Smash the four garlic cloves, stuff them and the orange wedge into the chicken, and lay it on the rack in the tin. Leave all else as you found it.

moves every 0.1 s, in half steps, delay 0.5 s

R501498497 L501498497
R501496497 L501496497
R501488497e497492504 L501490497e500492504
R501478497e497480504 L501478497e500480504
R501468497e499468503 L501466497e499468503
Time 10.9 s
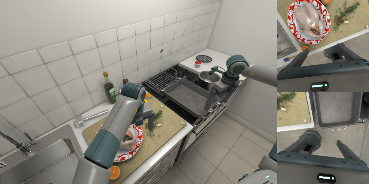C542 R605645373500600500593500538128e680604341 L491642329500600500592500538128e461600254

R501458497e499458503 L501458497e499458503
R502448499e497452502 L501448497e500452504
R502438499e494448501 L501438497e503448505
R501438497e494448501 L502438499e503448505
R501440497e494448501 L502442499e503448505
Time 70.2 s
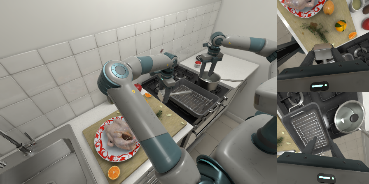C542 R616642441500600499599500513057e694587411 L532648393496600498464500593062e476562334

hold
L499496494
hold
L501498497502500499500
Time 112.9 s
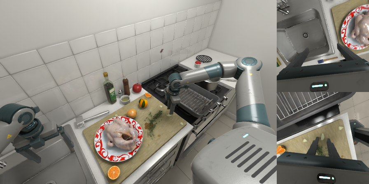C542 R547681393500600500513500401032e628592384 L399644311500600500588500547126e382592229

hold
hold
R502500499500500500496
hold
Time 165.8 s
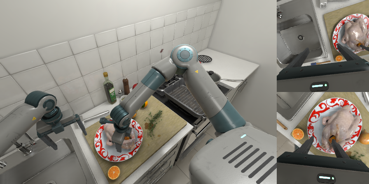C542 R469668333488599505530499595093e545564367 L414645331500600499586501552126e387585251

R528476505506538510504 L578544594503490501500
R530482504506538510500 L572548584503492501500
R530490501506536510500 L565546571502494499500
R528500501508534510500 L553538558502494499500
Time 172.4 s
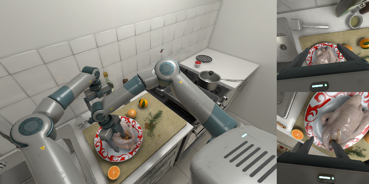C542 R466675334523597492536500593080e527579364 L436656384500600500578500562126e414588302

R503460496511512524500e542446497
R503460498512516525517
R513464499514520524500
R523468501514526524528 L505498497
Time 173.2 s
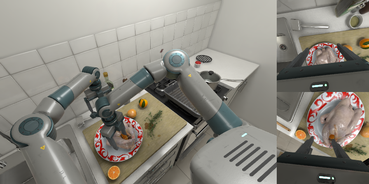C542 R467664334507600498545499589097e538565363 L436656384500600500578500562126e414588302

R537494500517528523500e525436447 L542512447
R532504500517526518500e511448446 L531516457498498501500
R528512501515522515500e495464450 L520514475
R522512502513518511500e490474457
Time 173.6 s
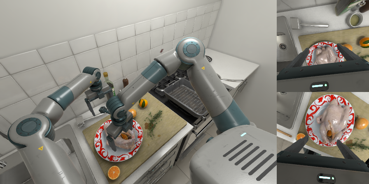C542 R472659334491599508561499579128e548552359 L439655381500600500578500562126e412586299

R514508501e491484475
L503500498
hold
hold
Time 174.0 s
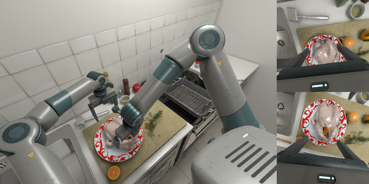C542 R478658334481596521574500567128e551541348 L445658372499600500578500563126e409586295

hold
R497522504500502500500 L503522498502502499500
R492544511 L503546498
R488564516 L503568498e493536508
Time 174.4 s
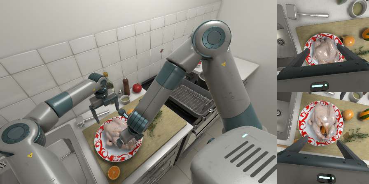C542 R480660335479594527578500563128e550539345 L446658371499600500578501563126e409586295

R486570519 L502576499e494538510
R486570519499502503500 L503574498e494540510
R488564516499500503500 L503568498e495542512
R490558515 L505562497500502500500e497538511
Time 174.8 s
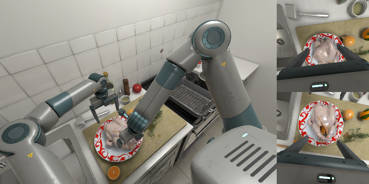C542 R480662335479594527578500562128e548541345 L446660371500600500578500562126e408588295

R492550514 L503554498e499532510
R493532508 L503534498
L502516499
R502502499
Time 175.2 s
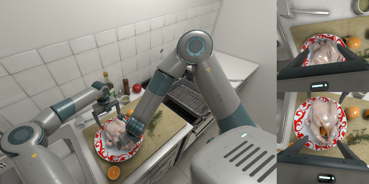C542 R477675339479594527579500562128e539548349 L446674371500600500578500562126e407594297

hold
hold
R502498499500500500460 L502498499500500500460
R502498499500500500460 L502498499500500500460
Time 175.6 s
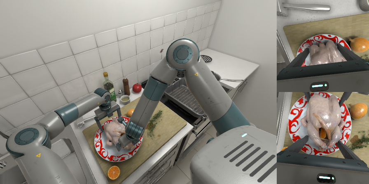C542 R475683341479594526579500562128e535553351 L446683371500600500579500562126e407598298

R502498499500500500460 L502498499500500500460
R501498502500500500490 L503498498500500500490
R501498502501500502490 L503498498500500500490
R501498502503498501490 L503496498500502500490
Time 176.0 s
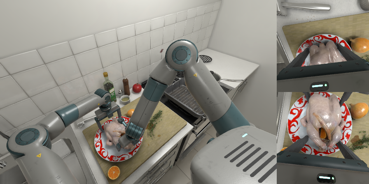C542 R475683341478594527578500562128e535554351 L446683371500600500579500562126e407598298

R501498502503498501490 L503496498500502500490
R501498502500498500490
R501498502500498500490
R501498502503498501490
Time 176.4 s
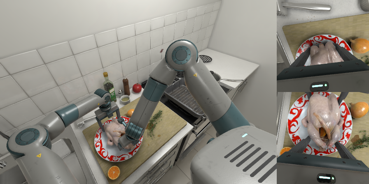C542 R475683341479594526579501561108e535554351 L446683371500600500578500562111e407598298

R501498502503498501500
hold
hold
hold
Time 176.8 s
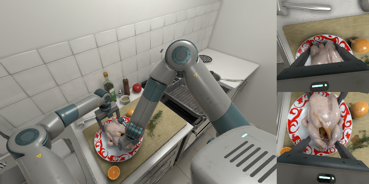C542 R475683341479594526579501561107e535554351 L446683371500600500578500563110e406598298

hold
R501482502 L505480497
R501464502e518478492 L505464497
R499446503e531468490 L505444497
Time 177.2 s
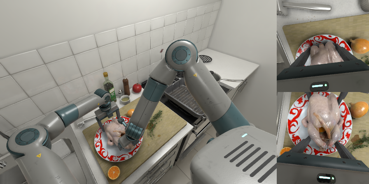C542 R475683341479594526579500561106e535554351 L446683371500600500578500563110e406598298

R500434500e538464490 L507434496
R500422500e547462494 L507422496
R501412502e553460496 L505414497
R499410503e556462498 L505410497
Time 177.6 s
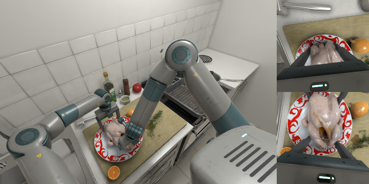C542 R476683341480594526579500561106e536552350 L446682372500600500578500563110e406597297

R499412503e555468499 L505414497
R499422503 L505424497
R498434501 L505436497
R498456501 L505458497
